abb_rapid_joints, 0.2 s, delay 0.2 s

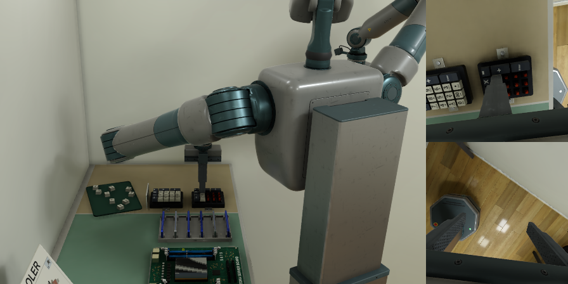R joints -7 134 -12 129 -61 50 -153, 393 -457 322, 0 0 -100, 0 -100 0, 128. L joints 62 28 -83 108 64 -91 54, 518 86 47, 0 0 -100, -42 -91 0, 0. Torso joints 825. Base. Camera -914 805 889, 82 -43 -38, -46 -89 2
T_ROB_R: MoveAbsJ [-7.1,134.1,-11.7,129.4,-61.5,49.9,-153.0], vmax, fine, tool0;
T_ROB_R: g_MoveTo 128.0;
T_ROB_L: MoveAbsJ [61.7,28.0,-83.5,108.1,63.9,-90.7,53.6], vmax, fine, tool0;
T_ROB_L: g_MoveTo 0.0;
Set_torso [824.9];
Set_base [0.0,0.0,0.0];

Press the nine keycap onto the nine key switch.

T_ROB_R: MoveAbsJ [-8.1,134.0,-10.8,128.6,-61.0,50.2,-153.3], vmax, fine, tool0;
T_ROB_L: MoveAbsJ [60.4,27.4,-84.9,105.1,62.6,-88.2,52.0], vmax, fine, tool0;
Set_torso [823.2];
Set_base [0.0,-0.1,0.0];
